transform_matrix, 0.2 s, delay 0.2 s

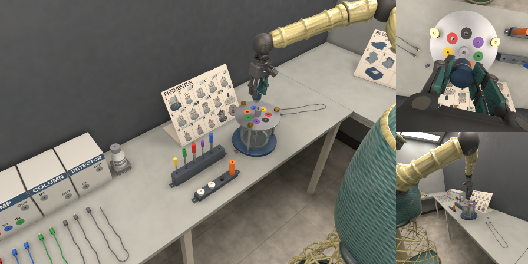R 734 -103 304, 0 0 -100, 13 99 0, 40. Base. Camera -34 775 1112, 60 -42 -68, -59 -80 -3
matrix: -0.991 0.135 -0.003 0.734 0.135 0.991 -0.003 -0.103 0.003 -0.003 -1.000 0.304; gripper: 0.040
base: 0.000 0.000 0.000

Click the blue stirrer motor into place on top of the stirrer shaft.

matrix: -0.991 0.135 -0.010 0.716 0.135 0.991 0.004 -0.103 0.010 0.003 -1.000 0.290; gripper: 0.030
